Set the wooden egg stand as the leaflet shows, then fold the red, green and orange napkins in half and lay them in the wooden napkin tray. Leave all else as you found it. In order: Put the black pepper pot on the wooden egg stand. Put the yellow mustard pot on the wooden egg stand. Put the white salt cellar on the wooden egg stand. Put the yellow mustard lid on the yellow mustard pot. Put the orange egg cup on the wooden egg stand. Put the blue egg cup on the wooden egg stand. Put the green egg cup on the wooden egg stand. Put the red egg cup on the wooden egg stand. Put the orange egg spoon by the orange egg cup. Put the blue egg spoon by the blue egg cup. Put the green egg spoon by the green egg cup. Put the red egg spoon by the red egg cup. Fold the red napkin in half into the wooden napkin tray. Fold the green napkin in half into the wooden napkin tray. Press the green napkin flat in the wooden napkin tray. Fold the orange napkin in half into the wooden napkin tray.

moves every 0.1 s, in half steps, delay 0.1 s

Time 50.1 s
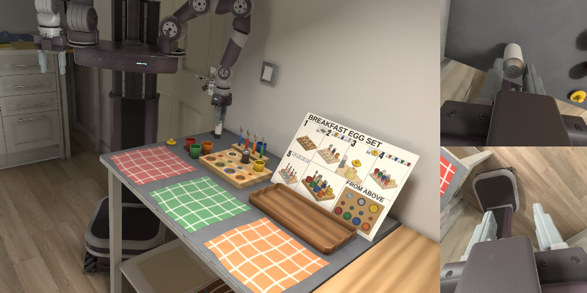C524 R361589576500600499400500495055e363479619 L520643635501600501440501420031e527517635

L500490406498524500500
L504492407498524500500
L510492409498522500500
L519494416498516500500
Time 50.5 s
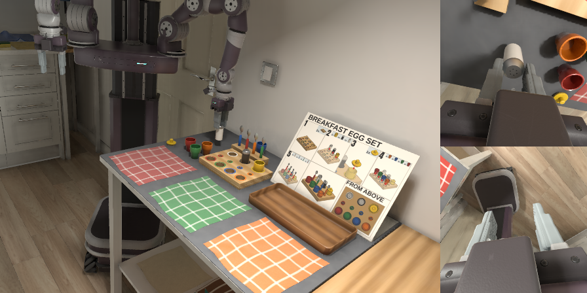C524 R361589576500600499400500495055e363479619 L520642614501600501427501432031e520515615

L530496425498508500500
L533496437
L528496455
L523498468
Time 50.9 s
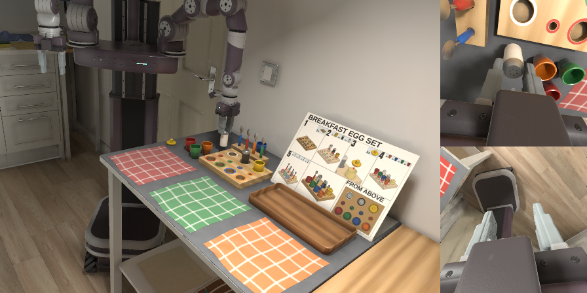C524 R361590576500600499400500496055e363479619 L526641599500600500423500436031e517515606

L520498472
L520498472
L521502468
L527510462
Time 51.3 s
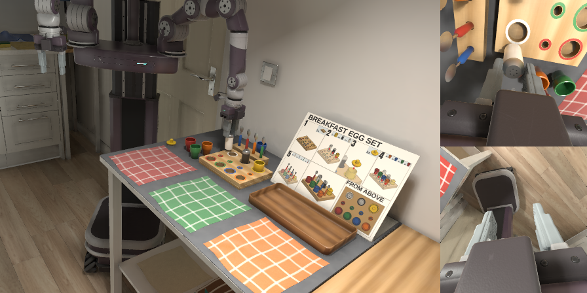C524 R361590576500600499400500496055e363479619 L531641592500600500423500436031e516517604

L525516466
L513522483
L502520498
hold
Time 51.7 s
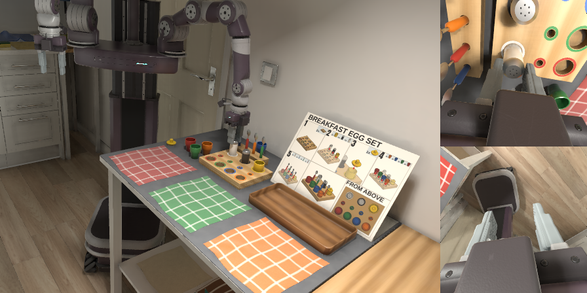C524 R361590576500600499400500496055e363479619 L535646586500600501423500436031e517522601

hold
hold
hold
hold
L498502502
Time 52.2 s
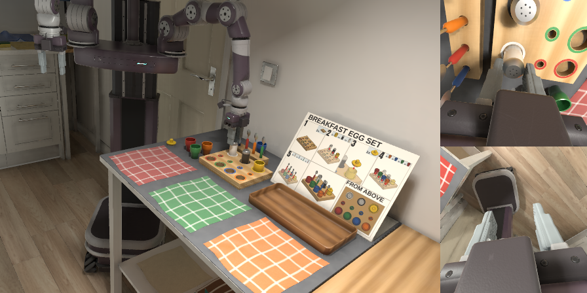C524 R361590576500600499400500495055e363479619 L535646587500600500423500436031e517523600

L498504502
L498504502
L498504502
L498504502
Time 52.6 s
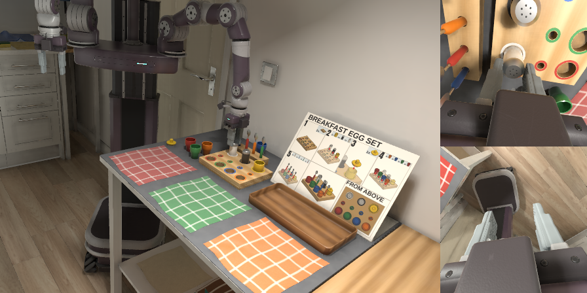C524 R361590576500600499400500496055e363479619 L535648587500600500423500436031e518524600

L498504502
L498504502
L498498502
hold
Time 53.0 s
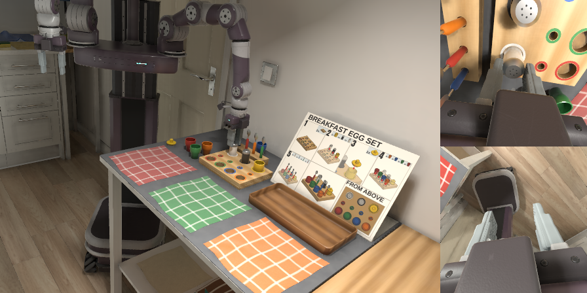C524 R361590576500600499400500495055e363479619 L535648587500600500423500436031e518525600

hold
hold
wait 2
L498498502500500500521
hold
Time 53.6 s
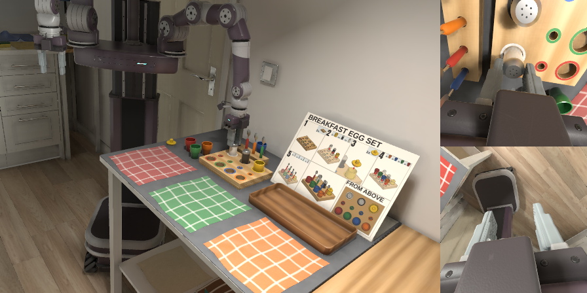C524 R361590576500600499400500496055e363479619 L535648587500600500423500436031e518525600

hold
hold
L498492502
L498476502
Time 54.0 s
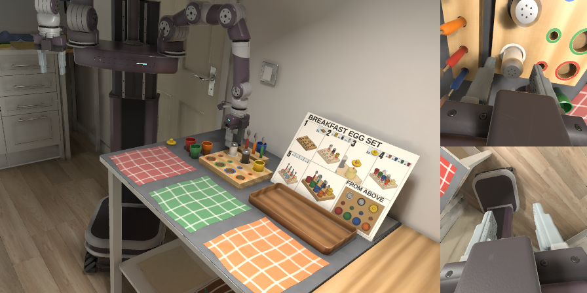C524 R361590576500600499400500496055e363479619 L535648587500600500423500436052e518525600

L488464505
L459466516500502500500
L432476526500504500497
L418488531
